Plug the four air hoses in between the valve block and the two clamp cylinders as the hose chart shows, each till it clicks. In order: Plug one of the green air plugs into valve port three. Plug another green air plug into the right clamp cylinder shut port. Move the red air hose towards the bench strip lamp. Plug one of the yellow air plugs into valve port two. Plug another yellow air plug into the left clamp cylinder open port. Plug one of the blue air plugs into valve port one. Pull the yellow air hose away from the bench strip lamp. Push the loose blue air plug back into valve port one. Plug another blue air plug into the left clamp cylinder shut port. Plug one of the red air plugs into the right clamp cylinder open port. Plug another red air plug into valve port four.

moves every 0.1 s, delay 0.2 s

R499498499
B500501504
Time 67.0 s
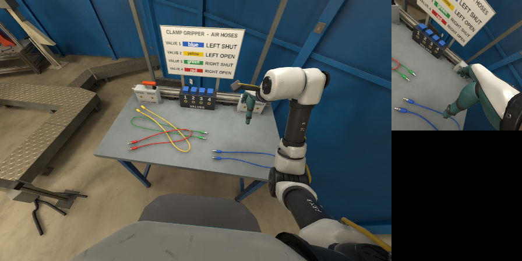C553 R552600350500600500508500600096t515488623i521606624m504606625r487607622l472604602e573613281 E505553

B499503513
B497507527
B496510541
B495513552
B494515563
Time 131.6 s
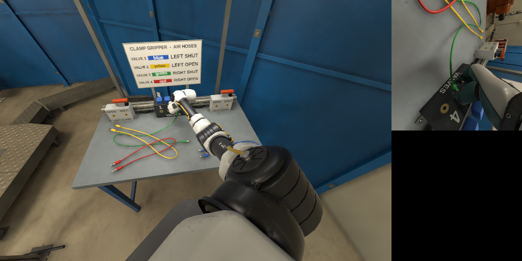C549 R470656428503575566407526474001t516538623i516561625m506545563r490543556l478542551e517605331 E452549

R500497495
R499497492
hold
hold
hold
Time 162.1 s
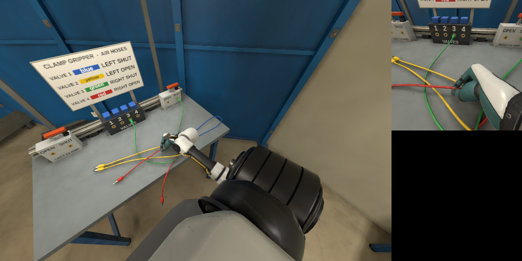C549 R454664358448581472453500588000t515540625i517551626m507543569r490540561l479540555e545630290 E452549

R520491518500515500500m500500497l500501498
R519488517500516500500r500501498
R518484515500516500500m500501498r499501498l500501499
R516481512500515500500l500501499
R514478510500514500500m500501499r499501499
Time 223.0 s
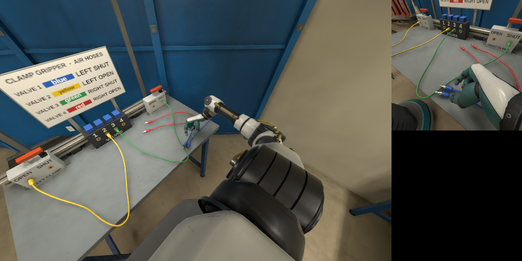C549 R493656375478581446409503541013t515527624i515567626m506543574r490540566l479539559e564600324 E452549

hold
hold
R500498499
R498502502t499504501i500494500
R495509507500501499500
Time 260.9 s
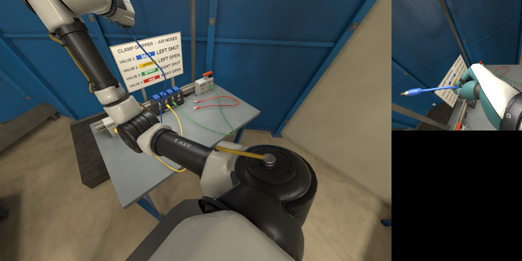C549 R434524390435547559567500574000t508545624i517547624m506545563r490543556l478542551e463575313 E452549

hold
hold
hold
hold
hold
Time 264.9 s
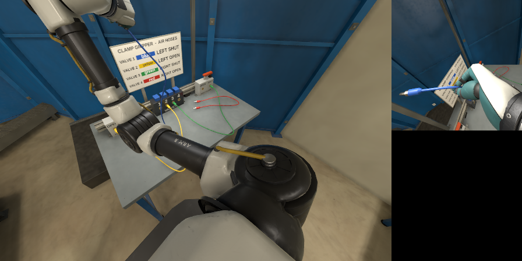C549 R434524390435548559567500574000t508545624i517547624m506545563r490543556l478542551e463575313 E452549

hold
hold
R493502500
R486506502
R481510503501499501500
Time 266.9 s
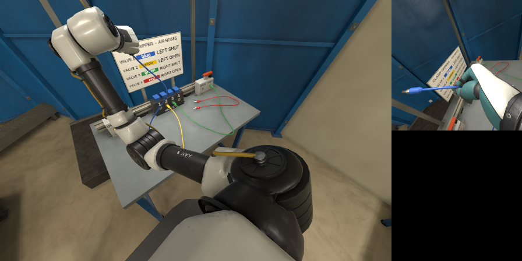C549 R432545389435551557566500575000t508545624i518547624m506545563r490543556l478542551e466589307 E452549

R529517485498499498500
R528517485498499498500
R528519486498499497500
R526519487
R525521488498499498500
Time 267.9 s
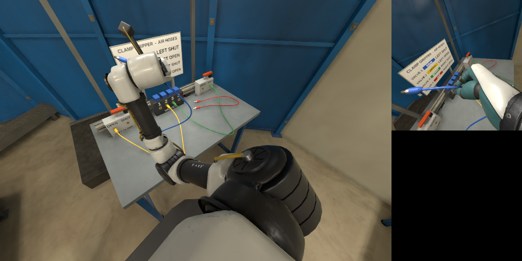C549 R458567378437559551563500578000t508545624i518547624m506545563r490543556l478542551e482611304 E452549

R521536492498498497500
R521536492497498497500
R519537493497498497500
R517538495498498497500
R513540497498498497500
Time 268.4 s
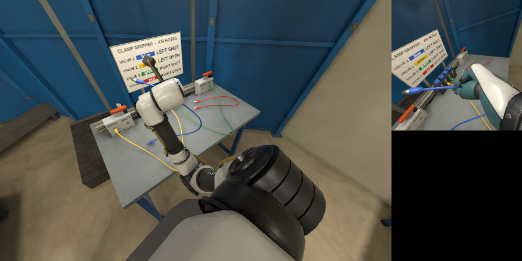C549 R469585374439564547561500580000t508545624i518547624m506545563r490543556l478542551e502624300 E452549

R510540500498497496500
R505541503498497497500
R502542505498497497500
R498542507498497497500
R496541508498496497500
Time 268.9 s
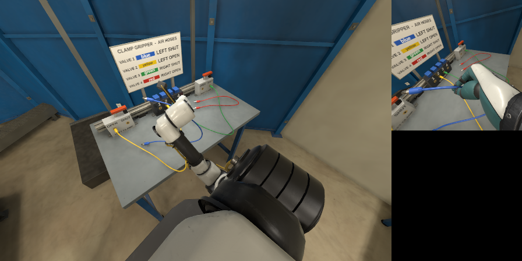C549 R474606375440568542557500582000t508545624i518547624m506545563r490543556l478542551e525631294 E452549

R495542509498496497500
R495541509498496497500
R495541509499497497500
R494540510499497498500
R492540510499498498500
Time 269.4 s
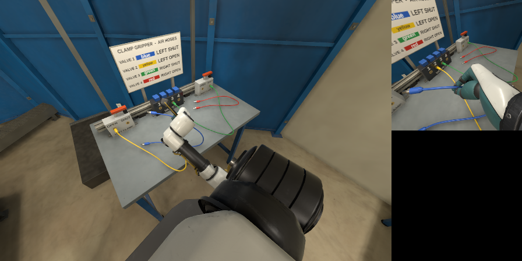C549 R472627379441573536552500586000t508545624i518547624m506545563r490543556l478542551e535632289 E452549

R491535510499498498500
R493522506499499498500
R497508502
hold
hold
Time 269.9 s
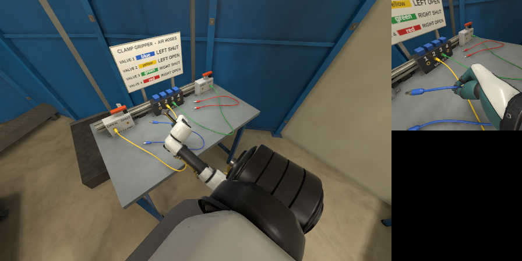C549 R469643383443575532549500587000t508545624i518547624m506545563r490543556l478542551e535632287 E452549

hold
hold
R499498500
hold
hold
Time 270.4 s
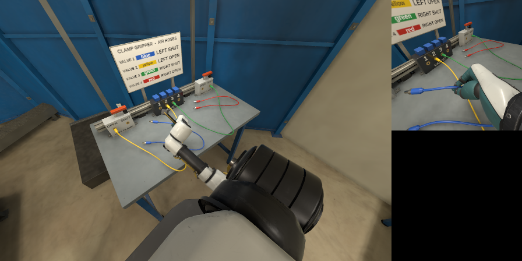C549 R469643383443575532549500587000t508545624i518547624m506545563r490543556l478542551e534632287 E452549

hold
hold
R496509503
R492520507500500499500
R490528510499500499500
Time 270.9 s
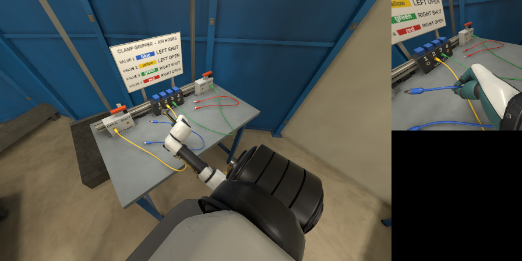C549 R469643384443575532549500587000t508545624i518547624m506545563r490543556l478542551e534632288 E452549

R490527510499500498500
R491528509
R491526509499500498500
R491526509
R491523509499500499500
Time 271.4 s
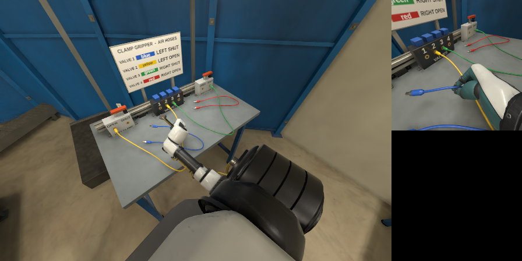C549 R465657388445577531549500587000t508545624i518547624m506545563r490543556l478542551e529632288 E452549

R495515505500500499500
R498505501
hold
R500498498
hold
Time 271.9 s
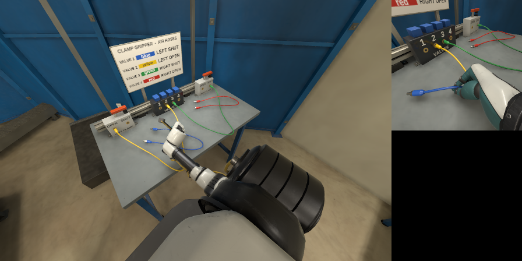C549 R462665392446578530549500587000t508545624i518547624m506545563r490543556l478542551e524632290 E452549

hold
hold
hold
hold
hold
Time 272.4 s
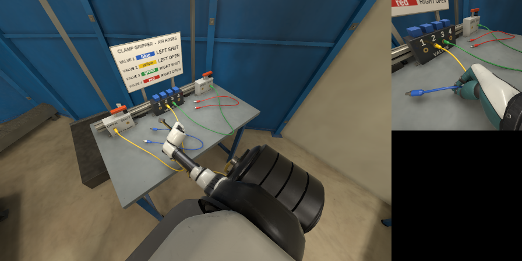C549 R462665391446578531549500587000t508545624i518547624m506545563r490543556l478542551e524632290 E452549

R500504499
R500508499i502487494
R500508499t508507498i501495497m500500502r500499502l500499501
Rt507491501i498513502m500499503r500498507l500499503
Rt507481501i498518501m500499509r500498506l501498507
Rt507478501i497522501m500500506l501499504
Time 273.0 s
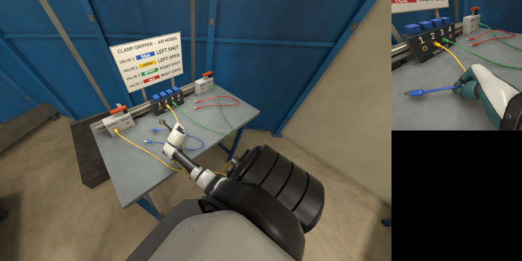C549 R462667392446578531549500587000t509546624i518546624m506545563r490543556l478542551e524632290 E452549

Rt505481499i498514500m500501504r500500503
Rt501493500m500500502l500500502
Rt500499500m500500502r500500502
R499496499r500500502
R499484499t499502500m500500502r500500502l500500501
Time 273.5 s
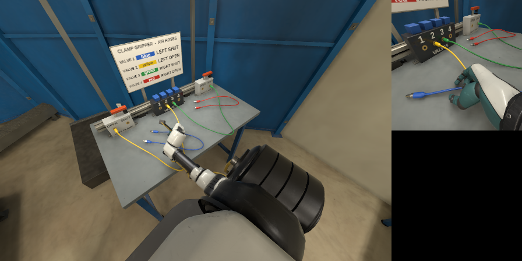C549 R462668392446578531549500587018t516523624i515568625m506545571r490541563l479540557e524632290 E452549

R499471500
R498463501i500499500m500499501l501500501
R497462503t500502500i500498500m500499501
R494462506t500504500i500497500m500499500
R493463508t500501500i500498500
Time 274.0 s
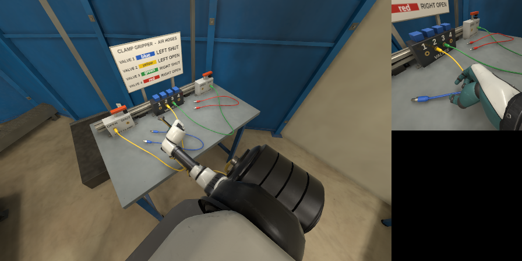C549 R462659392446578531549500587016t515525624i515569625m506544574r490541566l478540559e524632291 E452549

R494475505t500504499i500496499
Rt500499500i499500500
hold
R500498499
hold
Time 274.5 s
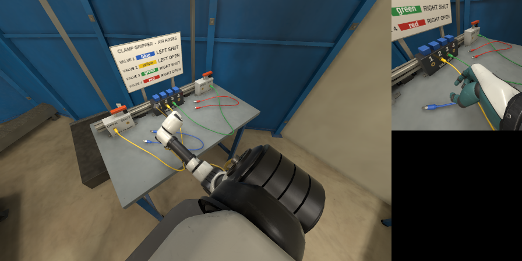C549 R460646394446578530549500587010t515529624i515565625m507543574r490541566l479540559e521630295 E452549

R500494499
R500488499
R500486499
hold
hold
hold
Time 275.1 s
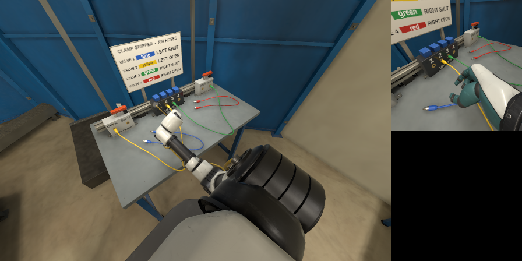C549 R460643394446578531549500587013t515527624i515567625m507543574r490541566l479540559e521630296 E452549

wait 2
B500500504
B500500515
B500500532
B500500548
B500500560
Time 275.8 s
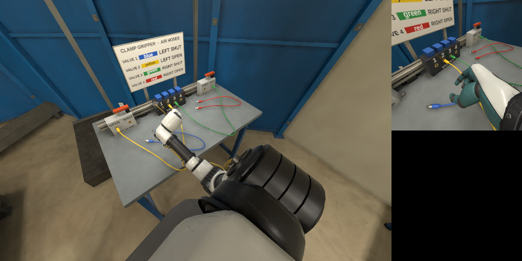C549 R460643394446578531549500587013t515527624i515567625m507543574r490541566l479540559e521630296 E452549

B500500569
B500500573
B500500572
B500500564
R500498499 B500500555
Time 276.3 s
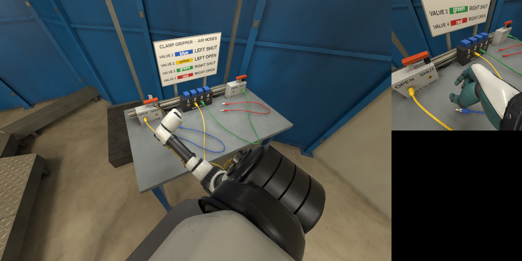C549 R460643394446578531549500587013t515527624i515567625m507543574r490541566l479540559e523630296 E452549

B500500541
B500500524
hold
hold
hold
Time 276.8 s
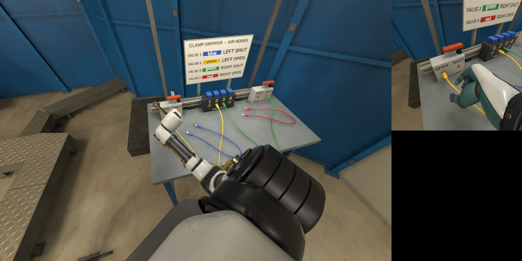C549 R460643394446578531549500587013t515527624i515567625m507543574r490541566l479540559e521630296 E452549

hold
hold
hold
R502499498504502502500
R507500498508504503500
R517503498511506504500
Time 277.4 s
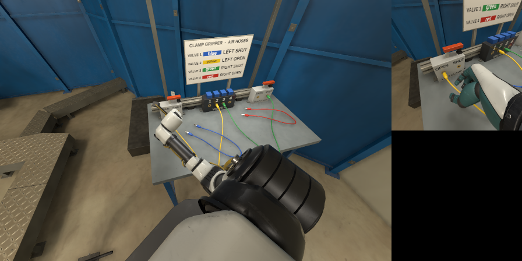C549 R460643395446578531549500587013t515527624i515567625m507543574r490541566l479540559e521630296 E452549

R527504499512507504500
R529505499510506504500
R528505499507504502500
R534506501504503501500
R544509502502502499500
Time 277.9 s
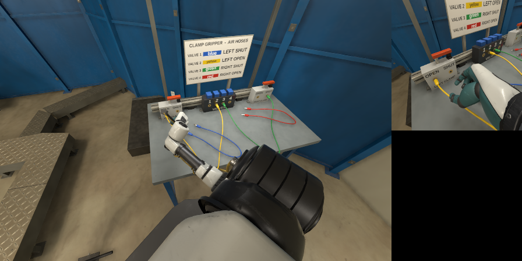C549 R470645395445568548557489581013t515527624i515567625m507543574r490541566l479540559e531632291 E452549

R553511504497500497500
R555513504493498495500
R552513505489496495500
R546514504488495495500
R538512504488494496500
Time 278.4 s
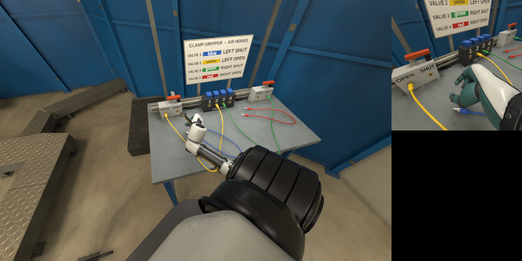C549 R493651397448572546557489581013t515527624i515567625m507543574r490541566l479540559e554626294 E452549

R531511503490495496500
R518506502494497497500
hold
hold
R498498499500500500500
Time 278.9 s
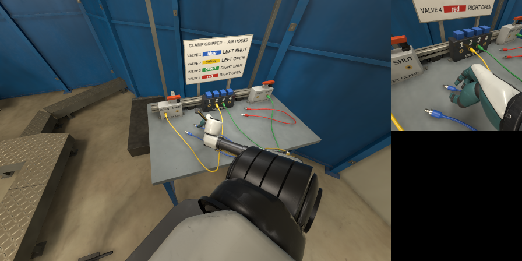C549 R508657398449581530550500586013t515527624i515567625m507543574r490541566l479540559e575610303 E452549

hold
R498504504
R496513512
R494521517499500500500
R494523517
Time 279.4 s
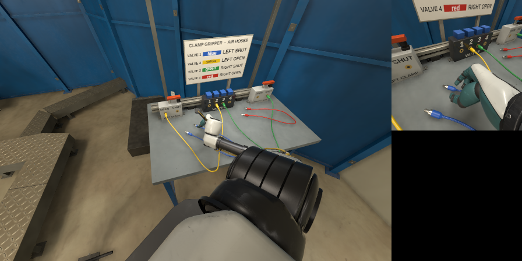C549 R508658399449581530550500586013t515527624i515567625m507543574r490541566l479540559e574610303 E452549

R495521513500499500500
R497518506
R499511501
R500505499
R500500499
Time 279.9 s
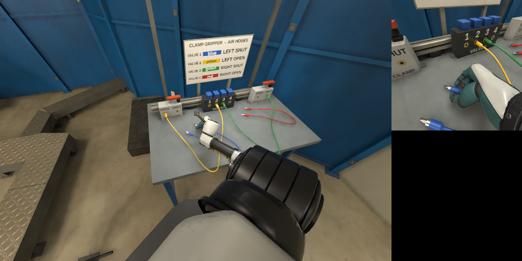C549 R506668405449581529549500587013t515527624i515567625m507543574r490541566l479540559e563618302 E452549

hold
Rt499504500i500496500
hold
Rt499504500
Rt499504500i500496500
Rt499504500i500496500
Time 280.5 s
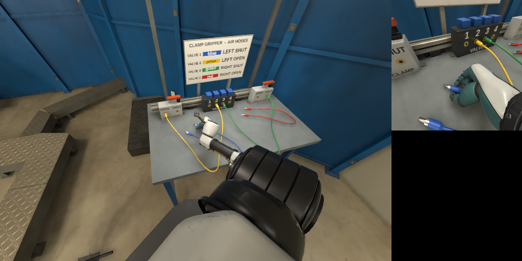C549 R506669405449581529549500587009t516530624i515564625m507543574r490541566l479540559e562619302 E452549

Rt499504500i500496500
Rt499505500i501495500
Rt499503499i500497499
Rt500510497i502491497m500501498r500500498l500500499
Rt501516494i503484494m500500497r500500497l500500497
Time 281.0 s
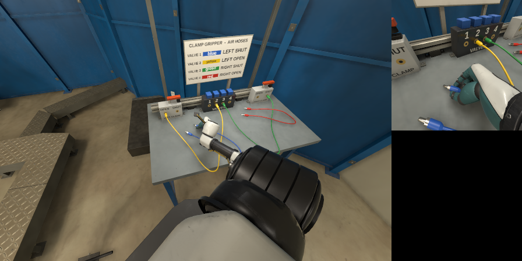C549 R506669405449581529549500587004t516533625i516561626m507543574r490541566l479540559e562619302 E452549

R499497499t501519493i503483493m500500497
R499492499i503482493m500500497r500500497
R499484500t500515495i502485495m500500497r500500497l501500498
R500476500t500509497i501491497m500500497l501501498
R499477499t500508498i500492498m500500497r500500497l500501498
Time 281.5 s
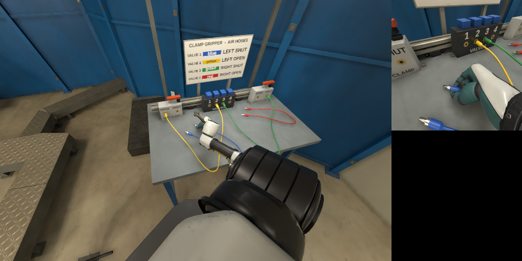C549 R506668405449581529550500587002t516534624i516559625m507543570r490541563l479540557e563619302 E452549

R499486499m500500497l500500498
Rt501508498m500500497r500501497l500500498
Rm500500497l500500498
hold
Rm500501498r499501498l500501499
hold
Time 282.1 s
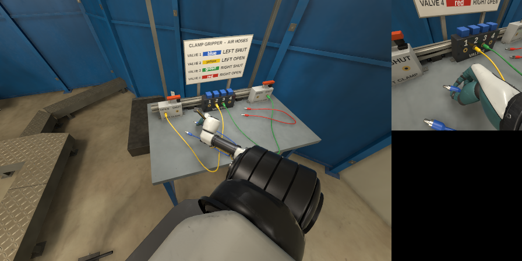C549 R506661405449581529550500587003t516534624i516560626m507544565r491541558l479540553e566615304 E452549

R502497501501503500500
R508495505504509501500
R514493510507515501500
R518491513510520502500
R518490514510522502500
R516492512509521502500t502511497i502490497r500501500l500500499
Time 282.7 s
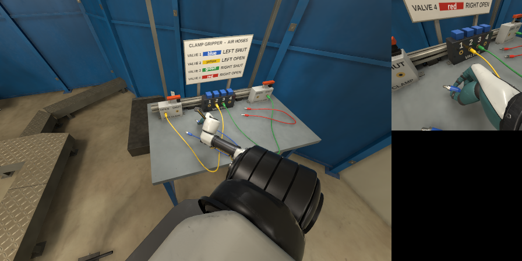C549 R509660407451579538558497581004t516534624i516560626m507545563r490542556l478541552e566616304 E452549

R513493511507517501500t502513496i502489496
R512494510505515501500t502509497i501492497
R514493512503516501500
R518493515500519502500
R519493517498519502500t501508498
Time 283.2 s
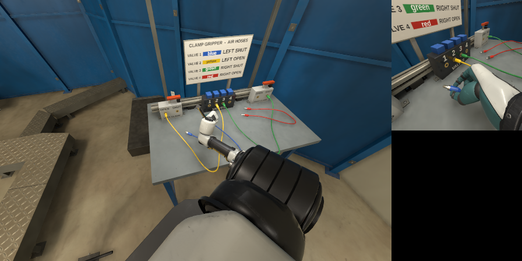C549 R518657414465571561581490558003t516534624i516560625m507545563r490543556l478541551e559619304 E452549

R517494515495516501500t501509497i501491497
R514495516492512500500t501508498i501492498
R513497520488511499500t501509497i501491497
R509498525485509499500
R503501527483507500500
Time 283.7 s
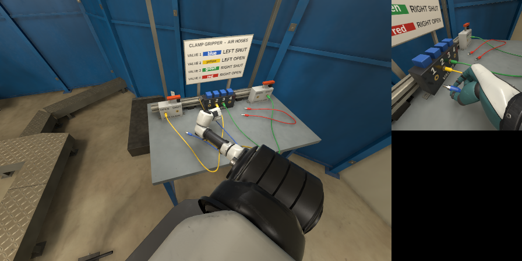C549 R527655422481574565594494535003t516534624i516560625m507545563r490543556l478541551e550618311 E452549

R498501521486504500500t501511497i501490497
R497500510t502513496i502488496
Rt502515495i503486495
R501497498t501509497i501491497r500500499l500501500
Rt501508498i501492498
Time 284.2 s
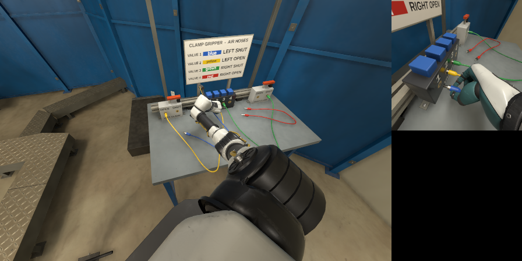C549 R529656432487586548597500526003t516534624i516560625m507545563r490543556l478541551e534612324 E452549

hold
hold
R499498503500501500500
R499498506500502500500
R498498507
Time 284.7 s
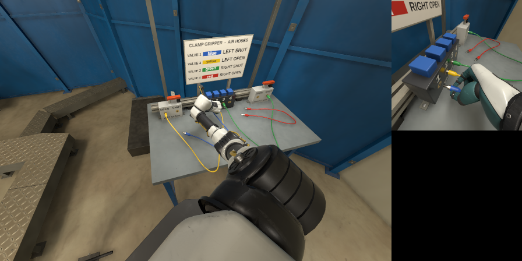C549 R529656432487586549597500526003t516534624i516560626m507545563r490543556l478542551e534612324 E452549

R498497504
R498496502
R499496500
hold
hold
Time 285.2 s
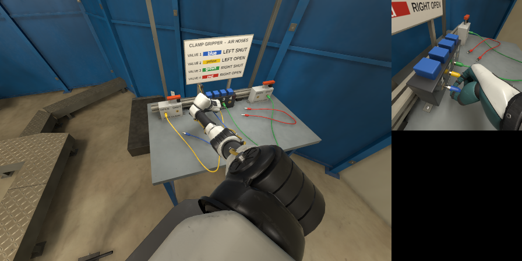C549 R529656435488586549597500524003t516534624i516560626m507545563r490543556l478542551e530609327 E452549

hold
R500498499502500501500t503512496i502487495r500500501l501499501
R500497499503500501500t503516495i503484494
R499497500l501500500
R497497502t503517494i502484494r500500499
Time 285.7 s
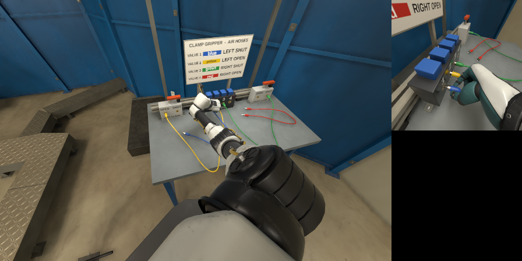C549 R528656436488586549597500524003t516534624i516560626m507545563r490543556l478542551e530609327 E452549

R495498504501500500500i502484494
R494498506t504520493i503480492
R494497507t505523491i505477490
R494498507t504527489i505474488
R494497507t505530487i506471486
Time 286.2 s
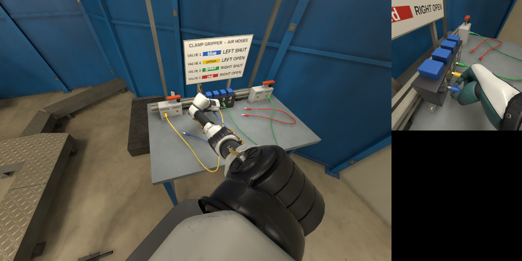C549 R527656438488585551597500524002t516535624i516559625m507545563r490543556l478542551e528609328 E452549

R493497507t507532485i507468483
R493497508t507533483i507466481
R492497508t508533483
Rt507533484
R494497504t505533484
